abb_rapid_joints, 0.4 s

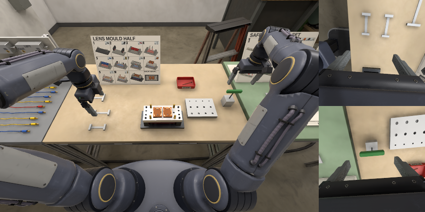R joints -1 32 -30 65 -3 78 -24, 520 -418 189, 0 0 -100, 0 100 0, 110. L joints 2 6 2 105 -22 70 -82, 387 278 188, 0 0 -100, 100 0 0, 106. Torso joints 513. Base. Head 0 55. Camera 45 0 656, 57 0 -82, 0 -100 0
T_ROB_R: MoveAbsJ [-1.4,31.6,-30.2,65.3,-3.0,78.3,-23.5], vmax, fine, tool0;
T_ROB_R: g_MoveTo 110.0;
T_ROB_L: MoveAbsJ [2.0,6.1,2.0,105.4,-21.6,70.0,-82.1], vmax, fine, tool0;
T_ROB_L: g_MoveTo 105.9;
Set_torso [512.9];
Set_base [0.0,0.0,0.0];
Set_head [0.0,55.0];

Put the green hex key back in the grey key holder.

Stop;
